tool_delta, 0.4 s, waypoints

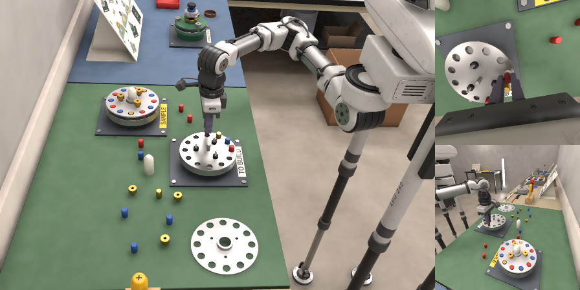R 36 786 990, 0 100 0, -11 0 99, 15. Base. Camera 1729, 5 65 76, 100 -8 0

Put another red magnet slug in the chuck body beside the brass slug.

R500500503500500500485 B500500500
